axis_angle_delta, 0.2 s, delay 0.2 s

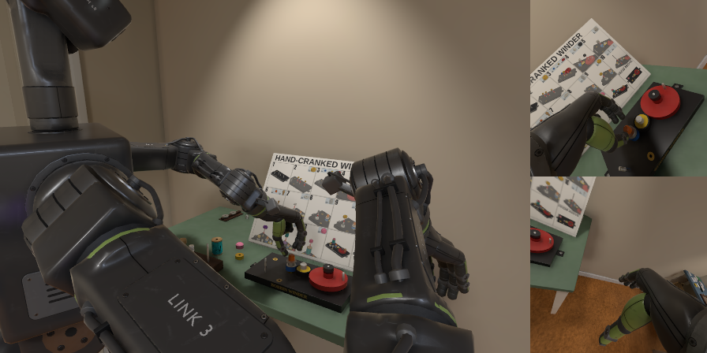R 433 -332 967, -1 0 -100, 100 1 -1, 96, tips 15 -12 123, 21 106 124, 4 106 125, -13 107 122, -28 104 102. L 482 31 885, 17 -2 -99, -99 -2 -17, 23, tips 15 -28 125, 24 -65 125, 6 -66 125, -10 -41 64, -22 -39 59. Base. Camera 17 -589 1264, 52 82 -24, 85 -53 -1

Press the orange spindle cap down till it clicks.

right position: 0.0 0.0 0.0; thumb: 0.0 0.0 0.0; index: 0.0 0.0 0.0; ring: 0.0 0.0 0.0; little: 0.0 0.0 0.0
left position: -0.2 0.2 0.3; rotation: -0.09 -1.00 0.00 16.8; gripper: 2.3; thumb: 0.0 0.0 0.0; index: 0.0 -0.1 0.0; middle: 0.0 0.0 0.0; ring: 0.0 0.1 0.1; little: 0.0 0.0 0.0
base: 0.0 0.0 0.0
